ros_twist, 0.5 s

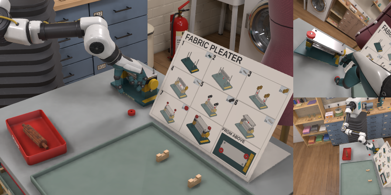R 448 -494 86, 0 0 -100, 93 36 0, 43, tips 15 18 125, 24 76 125, 6 76 125, -10 40 66, -22 39 60. Base. Camera 434 -1702 786, 5 85 -52, 100 -6 0

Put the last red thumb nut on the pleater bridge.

twist: {linear: {x: 0.009, y: -0.054, z: -0.066}, angular: {x: 0.00, y: 0.00, z: 0.42}}
gripper: {position: 0.042}
thumb: {thumb_x: 0.000, thumb_y: 0.000, thumb_z: 0.000}
index: {index_x: 0.000, index_y: 0.000, index_z: 0.000}
middle: {middle_x: 0.000, middle_y: 0.000, middle_z: 0.000}
ring: {ring_x: 0.000, ring_y: 0.000, ring_z: 0.000}
little: {little_x: 0.000, little_y: 0.000, little_z: 0.000}
cmd_vel: {linear: {x: 0.000, y: 0.000}, angular: {z: 0.000}}
